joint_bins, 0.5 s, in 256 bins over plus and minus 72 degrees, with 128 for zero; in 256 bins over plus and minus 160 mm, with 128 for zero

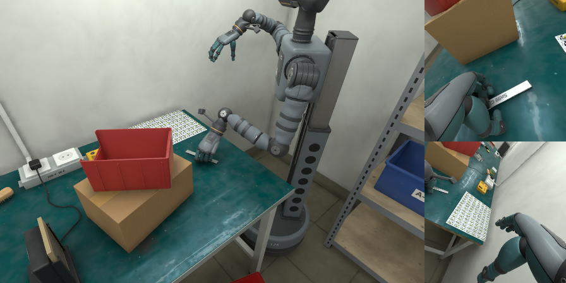R joints 100 88 -72 137 -87 68 -164, 357 -206 307, 17 -2 -99, 80 58 13, 96, tips 15 -12 123, 21 105 124, 4 106 125, -13 107 122, -28 104 102. L joints 6 15 -27 109 -23 -99 94, 412 193 -4, 19 -8 -98, -39 -92 0, 20, tips 16 -23 106, 17 -71 108, 6 -44 74, -10 -40 67, -21 -39 59. Torso joints 699. Camera 286 1009 714, 8 -79 -60, -99 -11 1

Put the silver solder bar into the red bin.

128 128 128 128 128 128 128 255 128 128 128 128 128 128 128 128 128 128 128 128 128 128 128 128 128 128 128 128 128 128 27 128 125 127 128 133 128 128 128 128 128 128 128 128 128 128 128
